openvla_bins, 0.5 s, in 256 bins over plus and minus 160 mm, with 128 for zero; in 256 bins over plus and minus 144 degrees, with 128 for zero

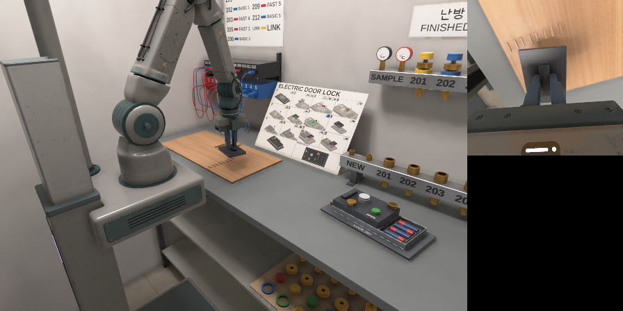R -8 -36 1117, 4 91 41, 89 -21 40, 14. Base. Camera 511, -5 -92 -40

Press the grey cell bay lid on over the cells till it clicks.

194 144 60 129 141 134 19 128 128 128
